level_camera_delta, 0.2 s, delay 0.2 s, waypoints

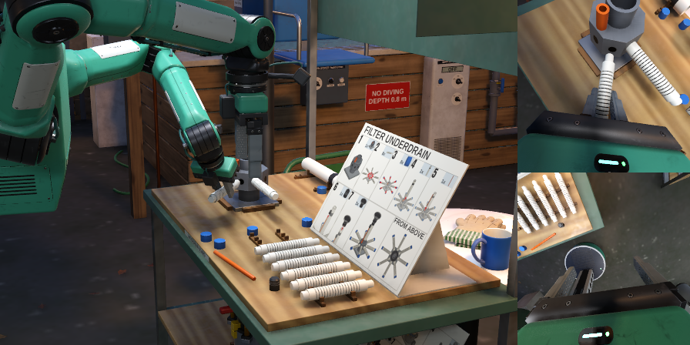R -21 343 1248, 0 100 0, 20 0 -98, 110. L -92 605 1899, 22 82 53, 92 1 -40, 22. Base. Camera 698, 0 28 96, 100 1 0

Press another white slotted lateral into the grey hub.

R500500499500500500500 L512501519500500500478 B500500500
